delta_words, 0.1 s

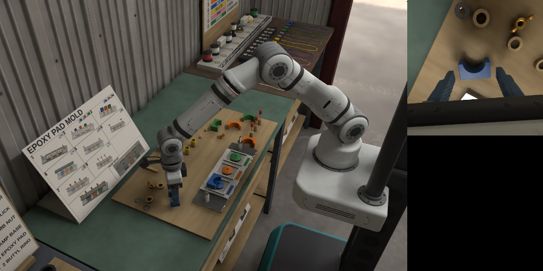R -102 931 856, 1 100 0, -21 0 98, 70. Base. Camera 986, 0 63 78, 100 0 0

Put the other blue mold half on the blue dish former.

R right 1 down 13
